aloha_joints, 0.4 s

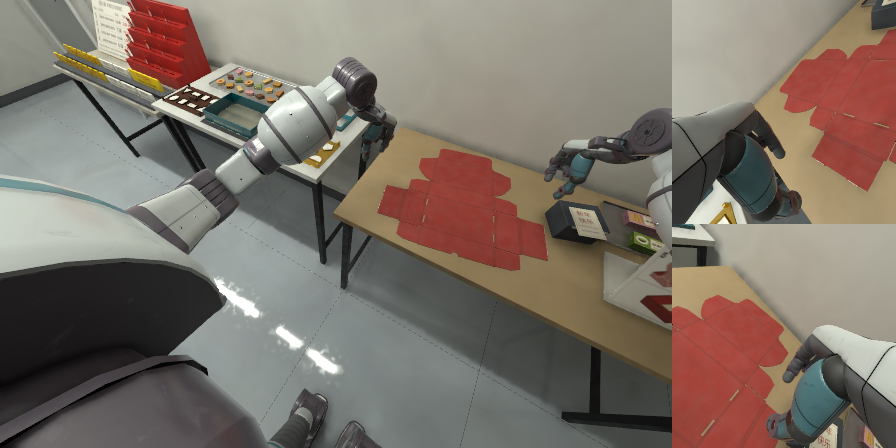R joints 73 35 -49 77 54 -72 10, 865 -220 218, -9 -4 -99, 93 34 -10, 32, tips 22 21 153, 22 93 154, 8 54 91. L joints 52 38 -27 97 45 -83 9, 755 275 197, -10 4 -99, -95 30 11, 33, tips 22 -20 153, 22 -93 154, 8 -54 92. Torso joints 534. Base. Camera 134 38 720, 49 30 -82, 52 -85 0
[0.911, 0.657, -0.474, 1.689, 0.781, -1.446, 0.166, 0.28, 0.022, -0.020, 0.153, 0.022, -0.093, 0.154, 0.008, -0.054, 0.092, 1.271, 0.603, -0.864, 1.350, 0.939, -1.258, 0.174, 0.27, 0.022, 0.021, 0.153, 0.022, 0.093, 0.154, 0.008, 0.054, 0.091, 0.534, 0.000, 0.000, 0.000]

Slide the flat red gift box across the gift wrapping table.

[0.980, 0.506, -0.574, 1.479, 0.732, -1.351, 0.064, 0.34, 0.022, -0.016, 0.153, 0.021, -0.099, 0.155, 0.009, -0.054, 0.093, 1.254, 0.552, -0.856, 1.078, 1.028, -1.127, -0.135, 0.33, 0.022, 0.016, 0.153, 0.021, 0.099, 0.155, 0.008, 0.055, 0.093, 0.534, 0.000, 0.000, 0.000]
